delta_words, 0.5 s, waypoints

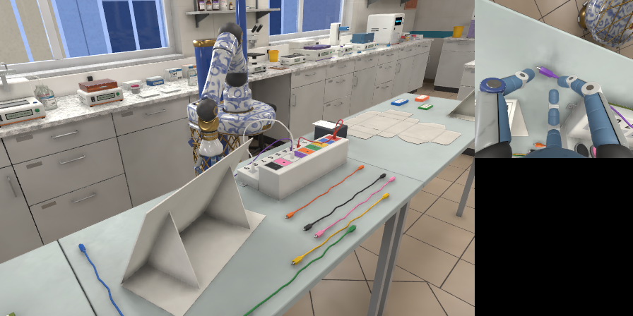R -113 545 1027, 1 100 0, 87 -1 50, 34, tips 0 -43 146, 14 8 147, -14 8 146. Base. Camera 593, -2 42 91, 100 4 0

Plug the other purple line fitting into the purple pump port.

R right 3 down 21 away 4 ccw 1 close 1t500500500i500500500m501500500 B500500500
